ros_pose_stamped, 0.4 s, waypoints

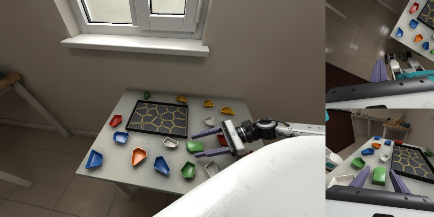R 299 -280 29, 41 78 -47, 89 -46 0, 73. L 326 297 321, 0 0 -100, 0 -100 0, 0. Base. Head -28 46. Camera 141 -38 516, 62 -33 -72, -47 -88 0
right_pose: {position: {x: 0.2986, y: -0.2803, z: 0.0294}, orientation: {x: -0.733, y: -0.444, z: -0.441, w: 0.267}}
right_gripper: {position: 0.0732}
left_pose: {position: {x: 0.3257, y: 0.2965, z: 0.3210}, orientation: {x: 1.000, y: 0.000, z: 0.000, w: 0.001}}
left_gripper: {position: 0.0000}
base: {forward: 0.0000, left: 0.0000, turn_left: 0.000}
head: {pan: -0.486, tilt: 0.801}

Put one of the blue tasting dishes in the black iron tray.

right_pose: {position: {x: 0.2989, y: -0.2801, z: 0.0200}, orientation: {x: -0.734, y: -0.445, z: -0.438, w: 0.265}}
left_pose: {position: {x: 0.3257, y: 0.2967, z: 0.3210}, orientation: {x: 1.000, y: 0.000, z: 0.000, w: 0.001}}
left_gripper: {position: 0.0003}
base: {forward: -0.0002, left: 0.0001, turn_left: 0.000}
